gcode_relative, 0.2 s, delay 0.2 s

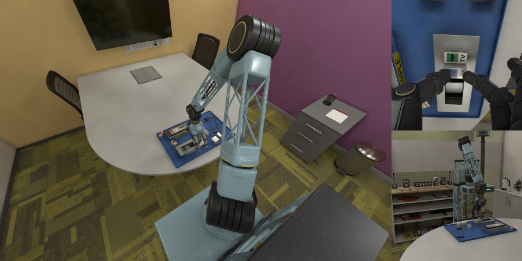R 554 -187 838, -1 1 -100, -100 1 1, 21, tips 0 -23 176, 30 94 176, 0 21 178, -30 95 176. Camera 6 160 1656, 56 -36 -75, -54 -84 0

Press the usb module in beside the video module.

G91 G1 X0.1 Y0.0 Z-3.4 A0.0 B0.0 C0.0 S5.5
